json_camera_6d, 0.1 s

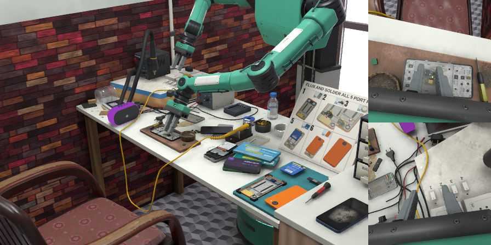R -38 -280 2337, -39 91 11, -51 -32 80, 45. L -67 30 1992, -40 92 1, -64 -28 71, 21. Base. Camera 872, -4 -91 -40
{"right": {"position": [-0.038, -0.280, 2.337], "rotation": [-0.763, -0.254, -0.595, -0.514, -0.321, 0.795], "gripper": 0.045}, "left": {"position": [-0.067, 0.030, 1.992], "rotation": [-0.655, -0.284, -0.700, -0.640, -0.284, 0.714], "gripper": 0.021}, "base": [0.000, 0.000, 0.000]}

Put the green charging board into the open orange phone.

{"right": {"position": [-0.038, -0.280, 2.338], "rotation": [-0.763, -0.254, -0.595, -0.514, -0.321, 0.795], "gripper": 0.045}, "left": {"position": [-0.066, 0.038, 1.992], "rotation": [-0.652, -0.280, -0.705, -0.647, -0.280, 0.709], "gripper": 0.021}, "base": [0.000, 0.000, 0.000]}
